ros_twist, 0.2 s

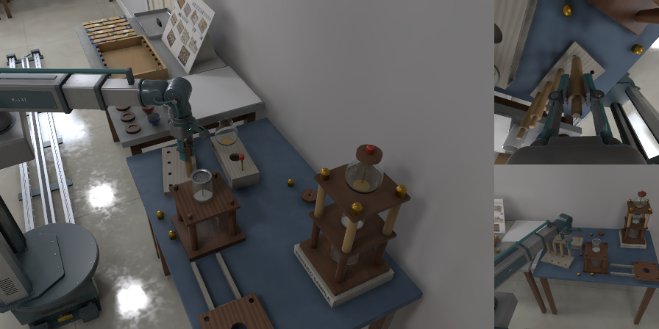R 587 -349 155, 0 0 -100, -89 -46 0, 21. Camera 297 -1339 1011, 34 66 -67, 89 -46 -1

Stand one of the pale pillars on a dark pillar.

twist: {linear: {x: -0.077, y: -0.125, z: 0.182}, angular: {x: 0.00, y: 0.00, z: 0.00}}
gripper: {position: 0.013}
